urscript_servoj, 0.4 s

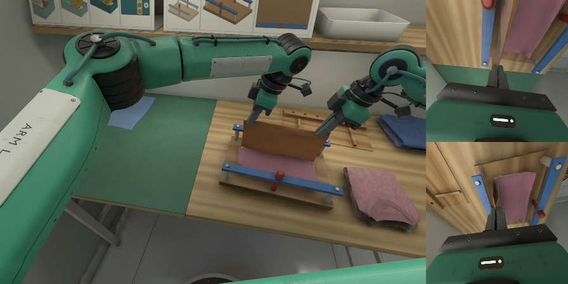R joints 94 78 -83 118 -77 85 -28, 491 -364 155, 11 26 -96, -93 36 -1, 3. L joints 105 -14 -98 65 99 -98 -33, 564 -174 154, 10 25 -96, -94 35 0, 2. Torso joints 543. Base. Head -6 46. Camera 135 -11 515, 69 -7 -72, -10 -99 0
servoj([1.6483, 1.3571, -1.4463, 2.0551, -1.3424, 1.4829, -0.4942]) # right
rq_move(249) # right
servoj([1.8322, -0.2445, -1.7135, 1.1378, 1.7345, -1.7158, -0.5821]) # left
rq_move(250) # left
set_torso([0.543])
set_base([0.000, 0.000, 0.0000])
set_head([-0.1002, 0.7996])

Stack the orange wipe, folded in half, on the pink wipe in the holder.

servoj([1.6178, 1.3949, -1.4674, 2.1337, -1.3516, 1.4479, -0.4598]) # right
rq_move(242) # right
servoj([1.8200, -0.2164, -1.7375, 1.2472, 1.7530, -1.6916, -0.5085]) # left
rq_move(255) # left
set_base([0.000, 0.000, -0.0002])
set_head([-0.0981, 0.7992])
